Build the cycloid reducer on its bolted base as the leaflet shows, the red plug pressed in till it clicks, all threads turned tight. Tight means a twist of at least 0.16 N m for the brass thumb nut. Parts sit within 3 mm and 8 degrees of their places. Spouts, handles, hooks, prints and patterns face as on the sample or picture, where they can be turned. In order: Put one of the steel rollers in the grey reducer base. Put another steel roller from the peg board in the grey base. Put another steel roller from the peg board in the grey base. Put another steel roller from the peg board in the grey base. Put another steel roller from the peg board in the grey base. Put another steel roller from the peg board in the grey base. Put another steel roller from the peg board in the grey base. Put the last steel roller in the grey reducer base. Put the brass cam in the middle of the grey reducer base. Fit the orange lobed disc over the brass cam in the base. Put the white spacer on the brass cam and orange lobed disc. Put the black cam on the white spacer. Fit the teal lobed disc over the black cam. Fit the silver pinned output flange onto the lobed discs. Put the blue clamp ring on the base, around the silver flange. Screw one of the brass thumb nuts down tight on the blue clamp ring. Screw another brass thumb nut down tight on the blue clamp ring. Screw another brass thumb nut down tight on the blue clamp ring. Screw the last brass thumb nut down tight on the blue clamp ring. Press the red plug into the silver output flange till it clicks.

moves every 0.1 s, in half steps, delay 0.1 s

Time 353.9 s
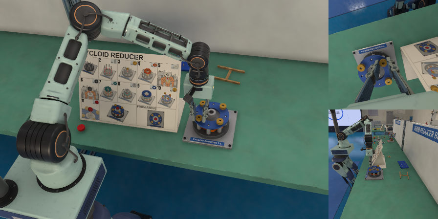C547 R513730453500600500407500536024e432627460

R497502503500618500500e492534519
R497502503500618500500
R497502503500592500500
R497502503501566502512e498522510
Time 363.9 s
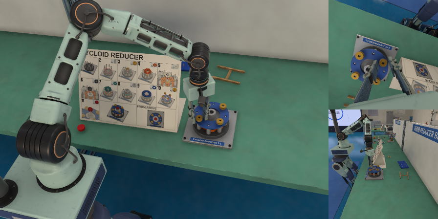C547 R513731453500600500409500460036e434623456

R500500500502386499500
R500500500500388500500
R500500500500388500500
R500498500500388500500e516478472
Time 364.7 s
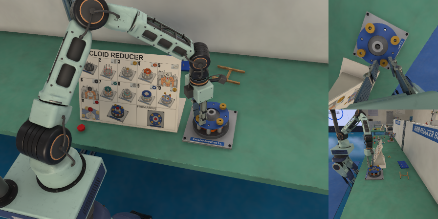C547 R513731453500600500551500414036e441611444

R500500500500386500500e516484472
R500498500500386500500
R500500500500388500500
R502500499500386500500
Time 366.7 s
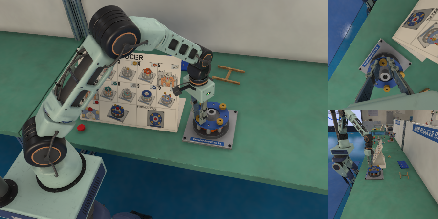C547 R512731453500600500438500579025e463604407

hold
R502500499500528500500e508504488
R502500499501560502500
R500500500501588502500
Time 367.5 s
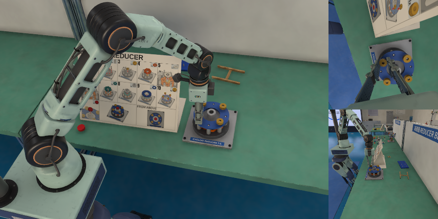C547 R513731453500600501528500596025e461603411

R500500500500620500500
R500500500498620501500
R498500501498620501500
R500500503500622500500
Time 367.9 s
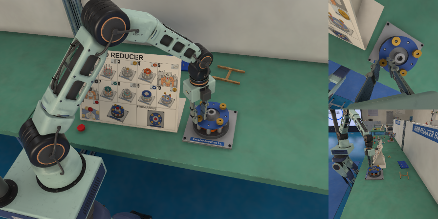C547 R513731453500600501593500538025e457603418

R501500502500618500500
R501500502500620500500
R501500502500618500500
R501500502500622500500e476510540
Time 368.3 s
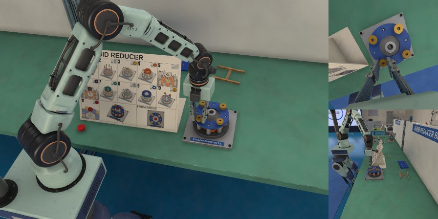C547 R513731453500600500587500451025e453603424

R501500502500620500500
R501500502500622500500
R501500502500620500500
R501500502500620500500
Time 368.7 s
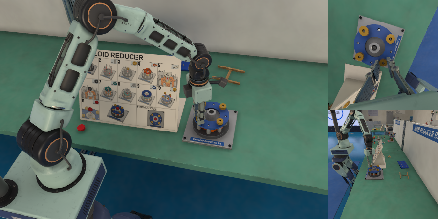C547 R513731453500600500516500401025e448605432

R501500502500618500500
R501500502500618500500
R500500500500620500500
R500500500500620500500
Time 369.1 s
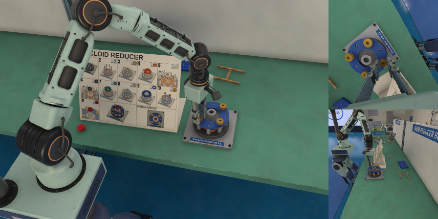C547 R513731453500600500434500425025e444609440

R500500500500622500500e478526539
R498500501500622500500
R498500501500614500500
R498500501500588500500
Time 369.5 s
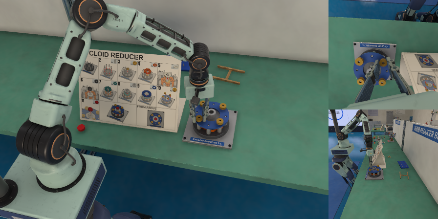C547 R513731453500600500400500506025e439614447

R498500501500560500500
R498500501500546500500
R498500501500542500500
R498500501500542500500
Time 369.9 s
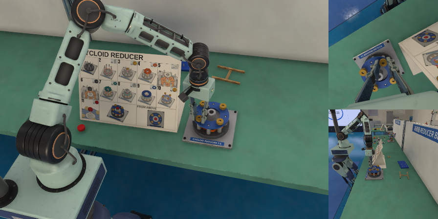C547 R513731453500600500413500550025e437617451

R498500501500542500500
R498500501501544502500
R498500501500542500500
R498500501500526500500
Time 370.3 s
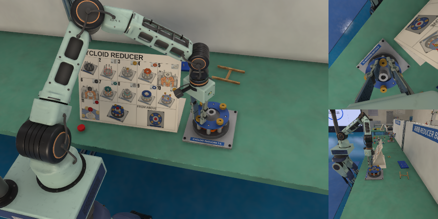C547 R513731453500600500433500574025e436619453

hold
hold
R498500501501502502510
hold
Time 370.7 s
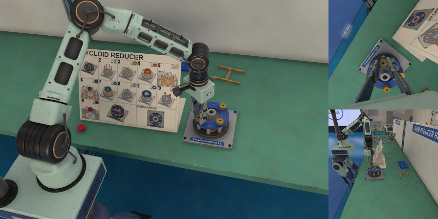C547 R513731453500600500438500579025e435620454

hold
hold
R499496498e497504505
R499478498e490496500
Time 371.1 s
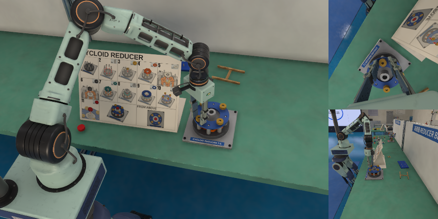C547 R513731453500600501439499579035e435620454

R496460498499498498500e484482493
R476456499500486500500
R449466500498472501503
R419488502498454501500
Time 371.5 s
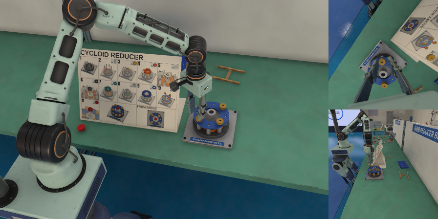C547 R509723453500600501434500575035e431616453

R394504503500440500500
R381514506500434500500
R380516510500434500503
R381518512498436501500
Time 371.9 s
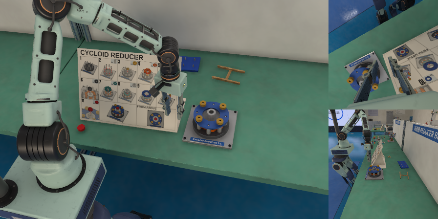C547 R486724454501600500408500540039e417605446

R381518512498436501500
R384518512498436501500
R381518512498434501503
R382518514500436503500
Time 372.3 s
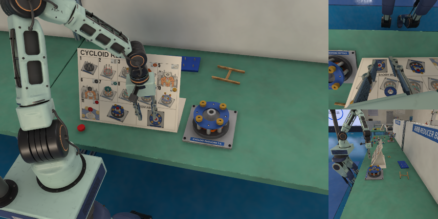C547 R461728456501600500400501492042e405596437

R380518515500436503500
R382516514500436500500
R381518512500436500500
R382518514500436503500
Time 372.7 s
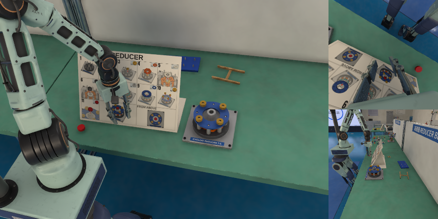C547 R435732459501600500416501445044e396591428

R385518517500436503503
R383520518500434503500
R383520518501436502500
R396520518501442502500
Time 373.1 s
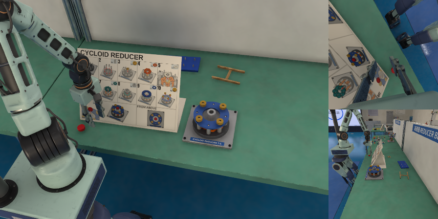C547 R410736462501600500451500413047e388590425

R411520518500450503500
R442524514500468503500
R471526506501484502500
R491516502501496502500
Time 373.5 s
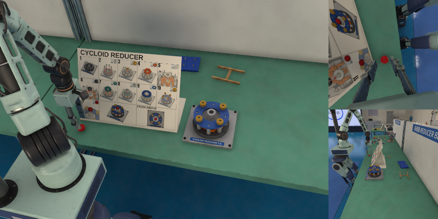C547 R394741465501600500481500402047e381593426

hold
hold
hold
hold
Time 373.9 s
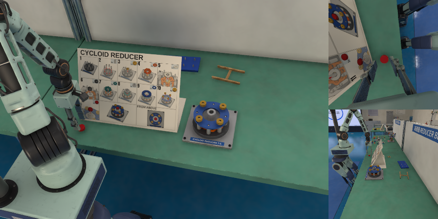C547 R393743465500600500482500402047e381594428

hold
hold
R500486500
R500470500e491486474
R502454499e494480458
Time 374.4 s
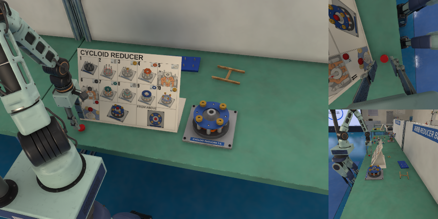C547 R393740465500600500481500402047e382593427

R500448500
R500458500
R501472502
R501488502
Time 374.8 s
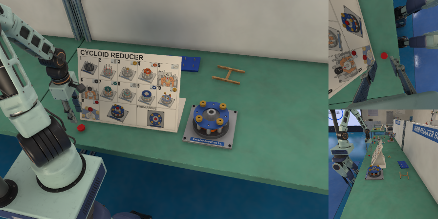C547 R393731465500600500482500402047e382588418

hold
R500500500
hold
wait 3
R500514497
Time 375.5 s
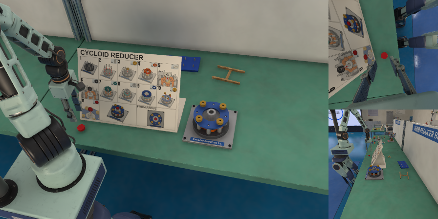C547 R393730465500600500481500402047e382588417

R499532496
R499548496
R499554496
R501544494
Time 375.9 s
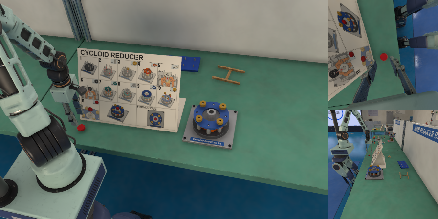C547 R393736465500600500482500402047e381590422

R501528494
R500512497
hold
hold
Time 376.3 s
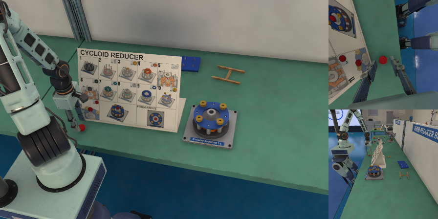C547 R393743464500600500481500402047e381594428

hold
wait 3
R498510501
R498522501
R501526502
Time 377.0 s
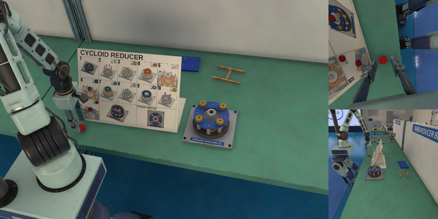C547 R393744464500600500481500402047e381594429

R500522500500500500493
R500514500
R500506500500500500476
hold
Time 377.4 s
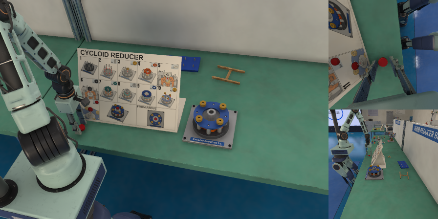C547 R393748464500600500481500402040e381597433

hold
hold
hold
hold
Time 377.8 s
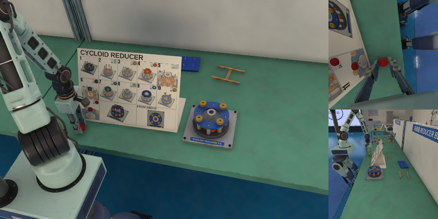C547 R393748464500600500481500402031e381597433

R500496500
R500476500
R503454500
R519442498500498500500
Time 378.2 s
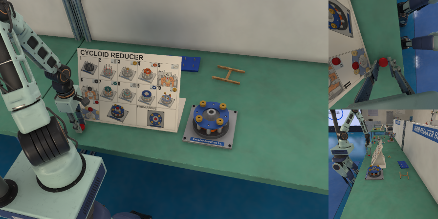C547 R393746464500600500481500402031e381596431

R539442494
R574458489
R602472486499498498500
R615480486499496498500
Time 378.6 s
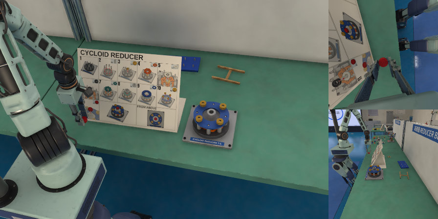C547 R402735463500600500482500402031e386589422

R617482485499496498500
R618482484499496498500
R621480484499496498500
R621480484499496498500
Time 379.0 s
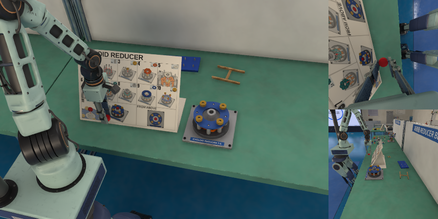C547 R427731460499600500485500401031e399587422

R621480484500496497500
R621480484500496497500
R618480484499496498500
R617482485500496500500
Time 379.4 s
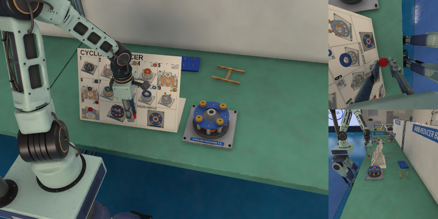C547 R453726456500600500488500401031e410587423

R621482487502496499500
R622482488500496497500e551524528
R617484492499496498500
R618488499499496498500
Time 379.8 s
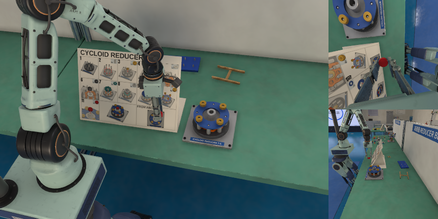C547 R478722454499600500491500400031e421591428

R623492505500496497500
R621496515502496499500
R614500523502496499500
R605504525
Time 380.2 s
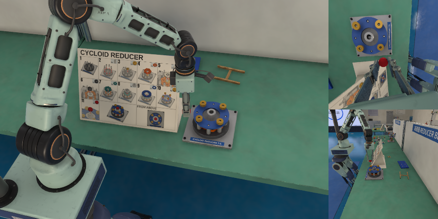C547 R504720455499600499495499400031e436600435

R591508524500498497500
R558516517
R529520510502498499500
R509514505
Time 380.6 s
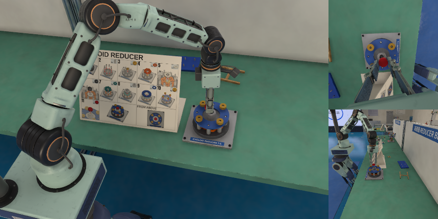C547 R523722460499600499496499400031e449612439

hold
R499500498
hold
hold
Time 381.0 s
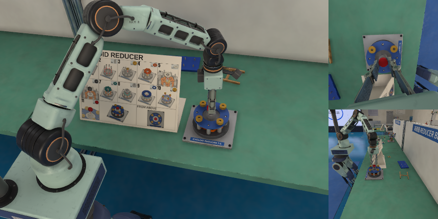C547 R525724460500600500497500400031e450613439

R500500500
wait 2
R502508499
R503514500
R503514500
R500510500
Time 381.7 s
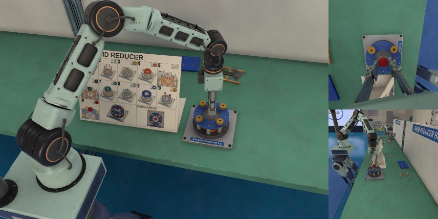C547 R525725460500600500497500400031e451614439

R500510500502500499500
R500512500
R500514500
R500518500
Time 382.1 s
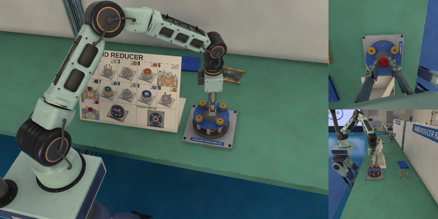C547 R525726460500600500497500400031e451614439

R500520500
R500522500
R500522500
hold
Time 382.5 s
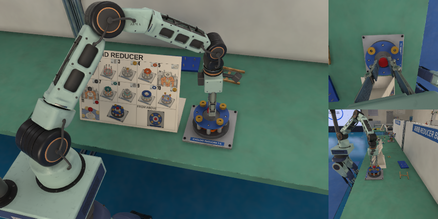C547 R525727460500600501497501400031e452614439

hold
R500524500
R500526500
R500524500
R500524500
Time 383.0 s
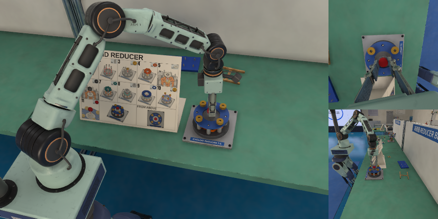C547 R525728460500600501497501400031e452615439

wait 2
R500518500
R500512500
R500504500
R500500500
R500498500
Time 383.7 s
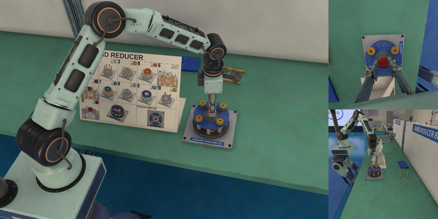C547 R525728460500600500497500400031e452614439

hold
hold
R500498500500500500510
hold
hold
